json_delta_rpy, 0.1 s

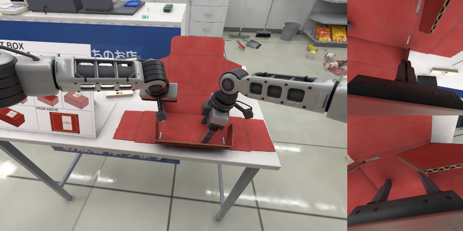R 510 -44 817, -1 24 -97, -100 -4 0, 75. L 575 115 873, 54 3 -84, -4 100 0, 3. Base. Head 8 45. Camera 118 12 1268, 70 10 -71, 14 -99 0

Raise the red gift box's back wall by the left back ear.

{"left": {"position": {"x": -7.9, "y": -0.3, "z": -5.1}, "rotation": {"roll": -0.1, "pitch": 1.8, "yaw": -0.1}, "grip": 0.04}}
